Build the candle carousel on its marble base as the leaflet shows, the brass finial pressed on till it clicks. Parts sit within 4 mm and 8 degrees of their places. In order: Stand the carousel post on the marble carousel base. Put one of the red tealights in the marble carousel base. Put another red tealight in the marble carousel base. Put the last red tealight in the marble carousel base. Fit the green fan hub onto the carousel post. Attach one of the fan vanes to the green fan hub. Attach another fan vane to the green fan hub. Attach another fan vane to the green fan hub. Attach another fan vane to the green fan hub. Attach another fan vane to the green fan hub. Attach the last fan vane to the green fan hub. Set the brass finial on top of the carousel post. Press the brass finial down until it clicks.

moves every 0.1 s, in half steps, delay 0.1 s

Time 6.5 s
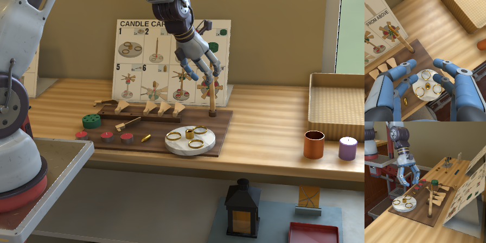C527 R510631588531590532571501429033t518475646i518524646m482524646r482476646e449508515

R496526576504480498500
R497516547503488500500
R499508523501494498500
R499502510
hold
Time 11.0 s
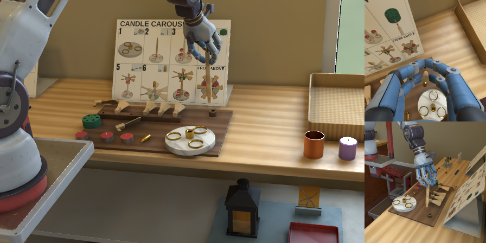C527 R514625608526588540584500446000t518493646i518506646m482513647r482487647e452515522

R453494402500478500500
R456504404500480500500
R458510411500480500500
R463516421499484502500
R468520433497488500500
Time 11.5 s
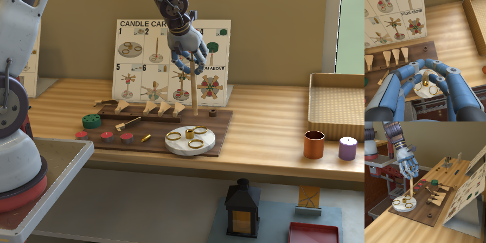C527 R500624582518588545593500463000t518493646i518506646m482513647r482487647e446500504

R478524458
R491522479
R498516493
hold
R499502502
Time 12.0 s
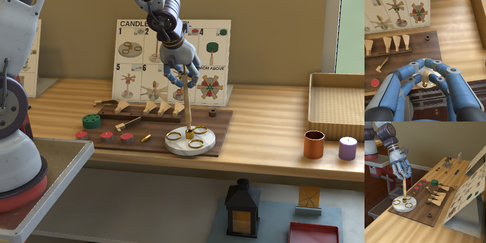C527 R497628574516588545594499467000t518493646i518506646m482513647r482487647e446499503

hold
hold
hold
hold
R501502498
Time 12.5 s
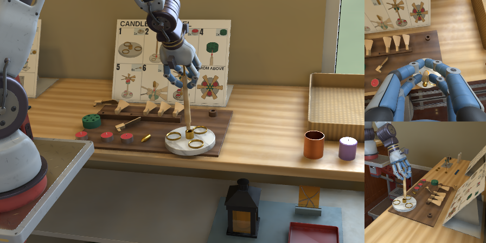C527 R497629574516588545594499467000t518493646i518506646m482513647r482487647e446500503

R502504494
R504506493
R504508495
R501508498
R500508500
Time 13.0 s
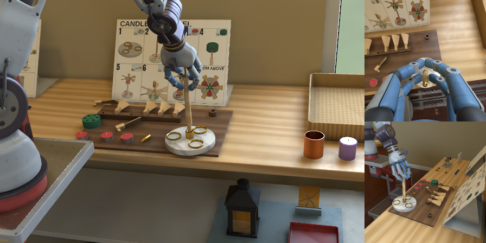C527 R497630573516588545594499467000t518493646i518506646m482513647r482487647e447500503

R497508500
R500510500
R500508500
hold
hold
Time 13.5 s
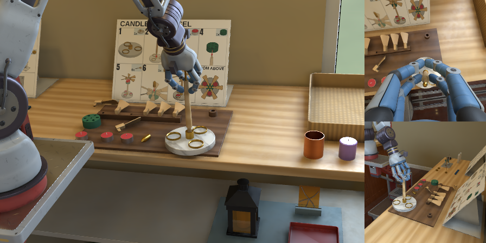C527 R497632573516588545594499467000t518493646i518506646m482513647r482487647e448501504

hold
hold
R500512500
R500522500
R500522500
R498512499
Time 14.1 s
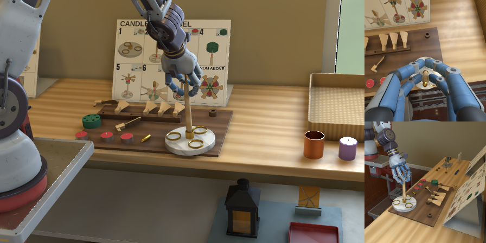C527 R497635573516588545594499467000t518493646i518506646m482513647r482487647e450503506

R500506500t500498500i500501500m500497499r500503499
Rt500492501i500509501m500503500r500497500
Rt500488501i500514501m500507500r500493500
R500500500t500489500i500513500m500508500r500492500
Rt500494500
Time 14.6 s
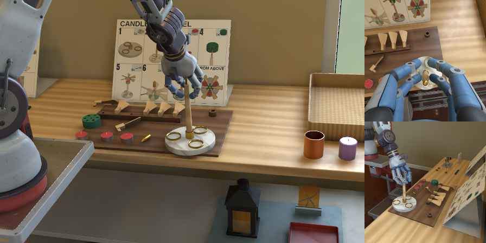C527 R497636573516588545594499467020t518481647i518517647m482519647r482481647e450503506

Ri500504500m500502500r500498500
hold
hold
hold
hold
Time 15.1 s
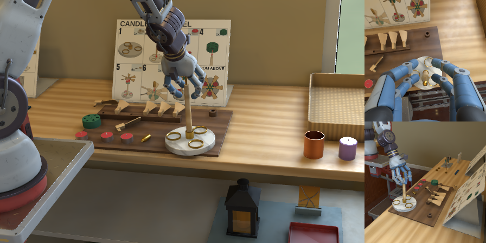C527 R497636573516588545594499467026t518479647i518521647m482521647r482479647e450503506

hold
hold
hold
hold
hold
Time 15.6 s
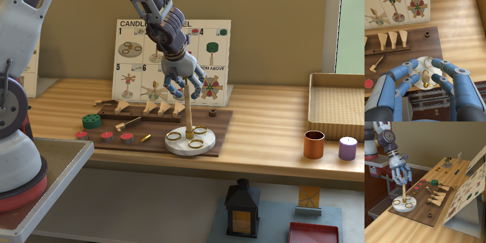C527 R497636573516588545594499467026t518479647i518521647m482521647r482479647e450503506

hold
R497494492
R494486482
R491478474
R489474470
R489476472
R494484479
